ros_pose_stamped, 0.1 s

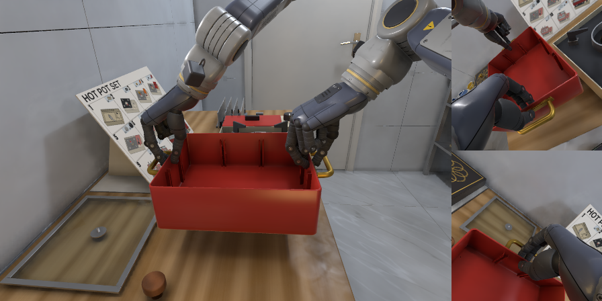R 633 -105 170, 1 0 -100, 99 -17 1, 3, tips 15 37 125, 24 55 126, 7 55 125, -10 42 56, -22 41 52. L 374 -60 171, 0 0 -100, -99 16 0, 3, tips 15 -38 124, 25 -55 126, 5 -56 125, -10 -41 56, -22 -41 51. Base. Camera 532 359 399, -2 -90 -43, -100 4 -5
right_pose: {position: {x: 0.6329, y: -0.1047, z: 0.1702}, orientation: {x: 0.764, y: 0.645, z: 0.003, w: 0.002}}
right_gripper: {position: 0.0025}
right_thumb: {thumb_x: 0.0151, thumb_y: 0.0372, thumb_z: 0.1247}
right_index: {index_x: 0.0238, index_y: 0.0545, index_z: 0.1263}
right_middle: {middle_x: 0.0066, middle_y: 0.0549, middle_z: 0.1253}
right_ring: {ring_x: -0.0097, ring_y: 0.0419, ring_z: 0.0564}
right_little: {little_x: -0.0217, little_y: 0.0410, little_z: 0.0517}
left_pose: {position: {x: 0.3743, y: -0.0596, z: 0.1710}, orientation: {x: 0.649, y: -0.761, z: 0.001, w: 0.001}}
left_gripper: {position: 0.0027}
left_thumb: {thumb_x: 0.0149, thumb_y: -0.0376, thumb_z: 0.1240}
left_index: {index_x: 0.0247, index_y: -0.0550, index_z: 0.1258}
left_middle: {middle_x: 0.0054, middle_y: -0.0555, middle_z: 0.1251}
left_ring: {ring_x: -0.0104, ring_y: -0.0415, ring_z: 0.0565}
left_little: {little_x: -0.0218, little_y: -0.0414, little_z: 0.0514}
base: {forward: 0.0000, left: 0.0000, turn_left: 0.000}

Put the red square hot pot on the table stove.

right_pose: {position: {x: 0.6302, y: -0.1170, z: 0.2173}, orientation: {x: 0.777, y: 0.630, z: 0.003, w: 0.001}}
right_gripper: {position: 0.0000}
right_thumb: {thumb_x: 0.0172, thumb_y: 0.0602, thumb_z: 0.1158}
right_index: {index_x: 0.0210, index_y: 0.0424, index_z: 0.1216}
right_middle: {middle_x: 0.0056, middle_y: 0.0451, middle_z: 0.1203}
right_ring: {ring_x: -0.0107, ring_y: 0.0428, ring_z: 0.0557}
right_little: {little_x: -0.0216, little_y: 0.0418, little_z: 0.0509}
left_pose: {position: {x: 0.3733, y: -0.0610, z: 0.2164}, orientation: {x: 0.632, y: -0.775, z: 0.001, w: -0.001}}
left_gripper: {position: 0.0000}
left_thumb: {thumb_x: 0.0174, thumb_y: -0.0572, thumb_z: 0.1159}
left_index: {index_x: 0.0212, index_y: -0.0443, index_z: 0.1205}
left_middle: {middle_x: 0.0055, middle_y: -0.0465, middle_z: 0.1198}
left_ring: {ring_x: -0.0104, ring_y: -0.0425, ring_z: 0.0559}
left_little: {little_x: -0.0213, little_y: -0.0410, little_z: 0.0516}
base: {forward: -0.0001, left: -0.0001, turn_left: 0.000}
